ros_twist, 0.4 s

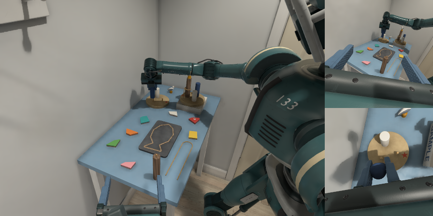R 528 -555 125, 4 -51 -86, -99 -11 2, 26. L 448 176 262, 20 -98 -7, -98 -20 -5, 110. Base. Camera 351 457 673, 9 -82 -56, -99 -12 2

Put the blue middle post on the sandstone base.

right_twist: {linear: {x: 0.001, y: -0.042, z: -0.011}, angular: {x: 0.00, y: -0.01, z: -0.01}}
right_gripper: {position: 0.000}
left_twist: {linear: {x: 0.000, y: 0.000, z: 0.000}, angular: {x: 0.00, y: 0.00, z: 0.00}}
left_gripper: {position: 0.110}
cmd_vel: {linear: {x: 0.000, y: 0.000}, angular: {z: 0.000}}
